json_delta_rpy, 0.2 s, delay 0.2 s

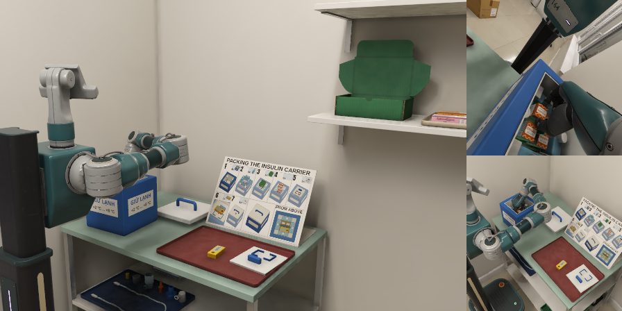R 423 158 150, 1 12 -99, -100 -5 -2, 15, tips 15 26 124, 15 66 125, 6 45 64, -10 42 58, -21 41 52. Base. Camera -716 -1089 677, 83 52 -22, 54 -84 2

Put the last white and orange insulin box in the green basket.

{"arm": {"grip": 0.00, "index": {"index_x": 0.4, "index_y": 1.9, "index_z": 0.7}}}
